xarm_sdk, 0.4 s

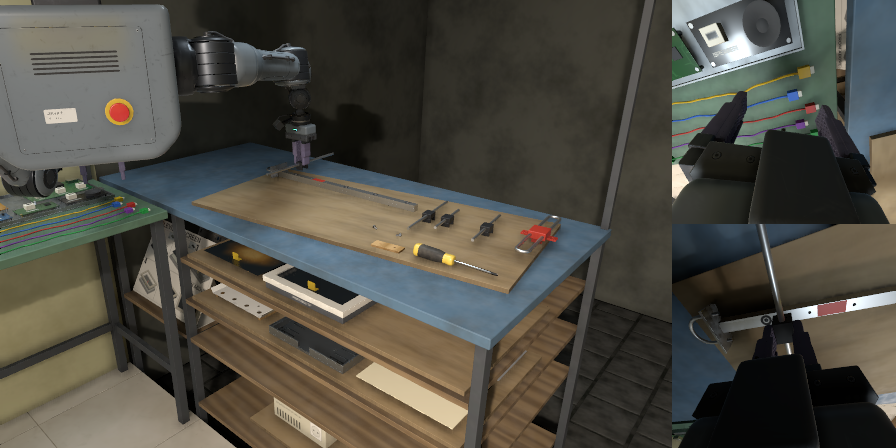R 533 -601 87, 0 -1 -100, -88 -47 1, 25. L 569 13 91, 0 0 -100, 0 -100 0, 94. Base. Camera -1134 -53 568, 86 -35 -38, -37 -93 0
right.set_servo_cartesian([533.1, -600.7, 86.7, 179.6, -0.2, -61.9])
right.set_gripper_position(224)
left.set_servo_cartesian([568.6, 12.7, 91.4, -180.0, 0.0, 0.0])
left.set_gripper_position(850)
base.move(0.0, 0.0, 0.0)

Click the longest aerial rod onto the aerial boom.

right.set_servo_cartesian([544.3, -594.6, 83.4, 179.7, -0.2, -61.9])
right.set_gripper_position(8)
left.set_servo_cartesian([568.5, 12.6, 91.5, -180.0, 0.0, 0.0])
base.move(0.0, -0.1, 0.0)
